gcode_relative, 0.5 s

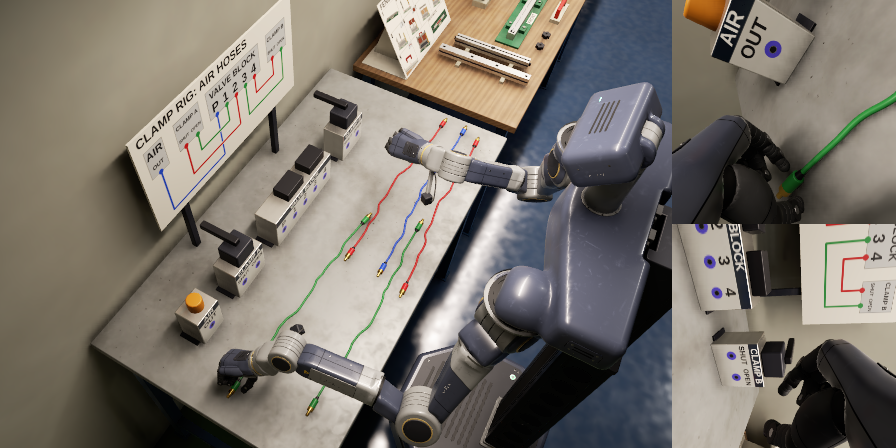R 503 -262 189, 34 -67 -66, 94 28 20, 15, tips 15 25 125, 15 68 125, 6 43 74, -10 40 66, -21 39 59. L 560 461 20, 0 38 -93, -100 1 0, 16, tips 15 -25 124, 15 -68 125, 6 -44 74, -10 -40 66, -21 -39 59. Base. Camera 151 768 1357, 27 -51 -82, -87 -49 2

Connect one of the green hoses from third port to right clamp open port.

T1 G91 G1 X16.7 Y100.5 Z-71.6 A2.1 B4.4 C-14.3 S15.6
T2 G91 G1 X-0.1 Y-1.0 Z6.2 A12.8 B0.2 C0.4 S15.6
